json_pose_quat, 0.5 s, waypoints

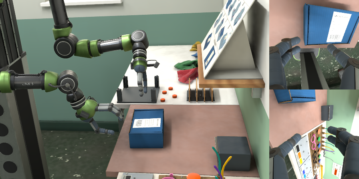R 371 -186 156, 86 0 -51, 51 0 86, 59, tips 0 -39 145, 12 38 147, -12 38 147. L 450 100 164, 4 -25 -97, 0 -97 25, 60, tips 0 39 145, 12 -38 146, -12 -39 146. Base. Camera 600 -1322 776, -12 91 -39, 99 10 -7
{"right": {"position": [0.371, -0.186, 0.156], "rotation": [0.348, 0.614, 0.616, 0.350], "gripper": 0.059, "thumb": [0.000, -0.039, 0.145], "index": [0.012, 0.038, 0.147], "middle": [-0.012, 0.038, 0.147]}, "left": {"position": [0.450, 0.100, 0.164], "rotation": [0.125, 0.992, 0.001, 0.018], "gripper": 0.060, "thumb": [0.000, 0.039, 0.145], "index": [0.012, -0.038, 0.146], "middle": [-0.012, -0.039, 0.146]}, "base": [0.000, 0.000, 0.000]}

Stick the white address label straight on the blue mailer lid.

{"right": {"position": [0.371, -0.187, 0.156], "rotation": [0.348, 0.613, 0.616, 0.352]}, "left": {"position": [0.452, 0.160, 0.174], "rotation": [0.125, 0.992, -0.003, 0.017]}}
